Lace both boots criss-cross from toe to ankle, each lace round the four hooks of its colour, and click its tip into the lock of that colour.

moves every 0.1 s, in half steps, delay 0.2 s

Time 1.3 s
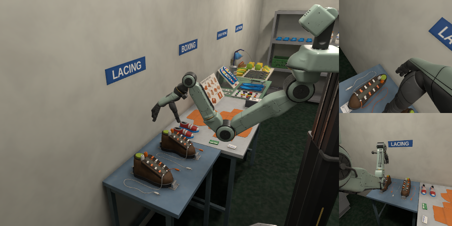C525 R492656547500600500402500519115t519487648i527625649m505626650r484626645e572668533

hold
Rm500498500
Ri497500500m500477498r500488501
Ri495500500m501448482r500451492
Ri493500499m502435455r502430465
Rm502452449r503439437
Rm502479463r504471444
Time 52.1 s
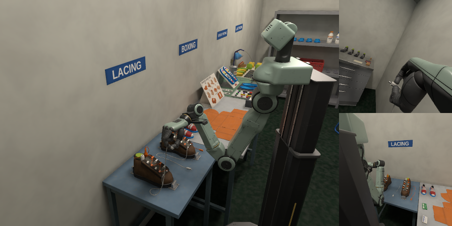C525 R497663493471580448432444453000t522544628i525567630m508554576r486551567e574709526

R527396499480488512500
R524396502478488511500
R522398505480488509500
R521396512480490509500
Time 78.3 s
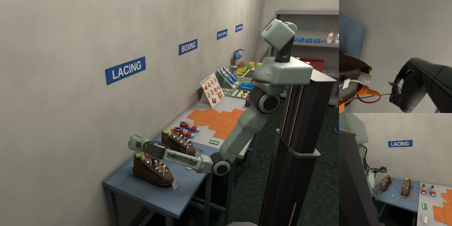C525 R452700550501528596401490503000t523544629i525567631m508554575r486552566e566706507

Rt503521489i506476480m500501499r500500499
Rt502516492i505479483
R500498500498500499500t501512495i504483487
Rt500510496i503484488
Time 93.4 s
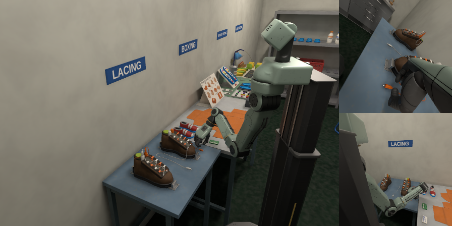C525 R553746617491599514420501441009t522536628i523576631m508552589r487548580e600709551

R497542500
R499530502
R501524498
R501518498
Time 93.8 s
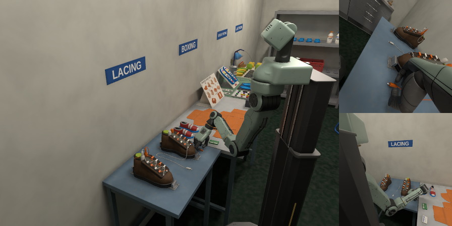C525 R552755617493599510419500441009t522536628i523576631m508552589r487548580e600709551

R500510500
hold
hold
Rt500501501i500499501
Rt500504500i500496501
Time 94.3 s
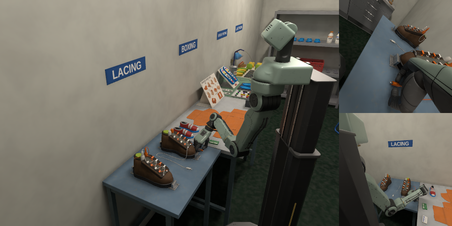C525 R552757617493599510419500441009t522536628i524576630m508552589r487548580e600709551

hold
Ri500496501
Rt500502500i500496501
Ri500496501
Rt500503500i500496501
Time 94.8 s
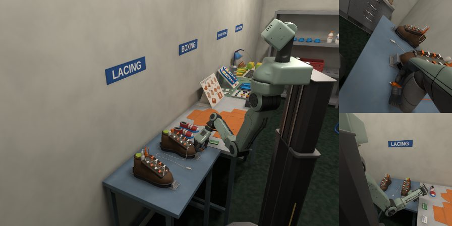C525 R552757617493599510419500441003t522540628i524571630m508552589r487548580e600709551

Rt500499500i500501501
Rt500501499i500499500m500500499r500500499
Rt501502498i501499499m500499496r500500496
Ri500498499
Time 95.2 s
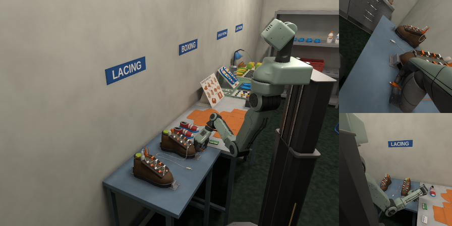C525 R552757617493599510419500441001t522541629i525569630m508552589r487548580e600709551

R501496498t500503499i500497499m500500496r500500496
R501486498m500500496r500500497
R500480500m500500496r500500497
R500476500m500500496r500500497
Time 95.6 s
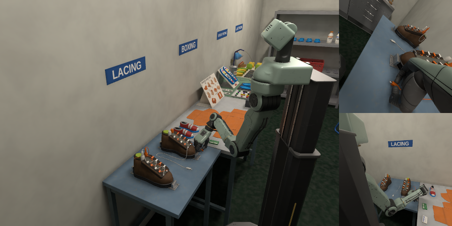C525 R552756617493599510419500441000t522542628i525568630m508552585r487548575e600709551

R500470500t501503499m500500496r500501497
R500466500m500501497
R500476500r500501498
hold
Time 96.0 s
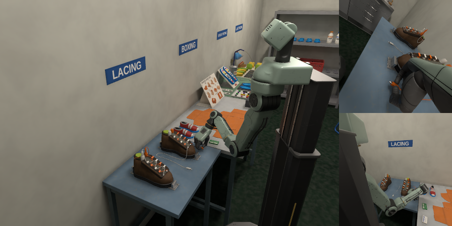C525 R553750617493599510419500441000t522542628i525568630m508552580r487549571e600709552

Ri501497499m500501499r500502499
hold
R500496500499502502500t500504499i501495498
R505472497498512512500t500508497i501491496m500500501
